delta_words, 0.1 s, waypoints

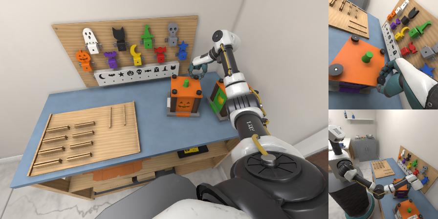R 188 461 617, 0 100 0, -94 0 35, 26, tips 15 25 124, 24 66 125, 7 68 125, -10 40 66, -21 39 59. Base. Head -29 49. Camera 641, 1 78 63, 100 -2 0

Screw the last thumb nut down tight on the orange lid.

R near 1 cw 6 close 3t500499500i500497500m500497500r500501499l500500500 B500500500 E500499
